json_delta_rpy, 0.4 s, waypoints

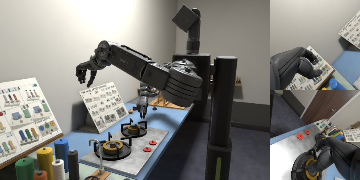R 329 -66 132, 2 1 -100, -7 100 1, 51, tips 13 7 105, 19 71 105, 5 71 105, -8 34 56, -18 33 50. L 439 380 406, 34 -9 -94, -90 24 -35, 22, tips 13 -22 104, 20 -56 105, 5 -56 105, -8 -34 55, -18 -33 50. Base. Camera -47 1081 555, 35 -91 -21, -93 -36 0

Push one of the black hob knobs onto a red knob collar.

{"right": {"position": {"x": 89.4, "y": -125.5, "z": 9.3}, "rotation": {"roll": -0.4, "pitch": 0.3, "yaw": -28.0}, "thumb": {"thumb_x": -0.2, "thumb_y": -0.4, "thumb_z": 0.0}, "index": {"index_x": 0.0, "index_y": -0.3, "index_z": 0.0}, "middle": {"middle_x": 0.0, "middle_y": -0.2, "middle_z": 0.0}, "ring": {"ring_x": 0.0, "ring_y": -0.4, "ring_z": -0.5}, "little": {"little_x": 0.1, "little_y": 0.0, "little_z": -0.6}}, "left": {"position": {"x": 0.1, "y": -0.1, "z": -0.1}, "rotation": {"roll": 0.0, "pitch": 0.1, "yaw": 0.0}, "thumb": {"thumb_x": 0.2, "thumb_y": -0.2, "thumb_z": 0.0}, "middle": {"middle_x": 0.3, "middle_y": -0.3, "middle_z": -0.7}, "ring": {"ring_x": 0.0, "ring_y": 0.0, "ring_z": -0.3}, "little": {"little_x": 0.2, "little_y": 0.0, "little_z": 0.0}}}
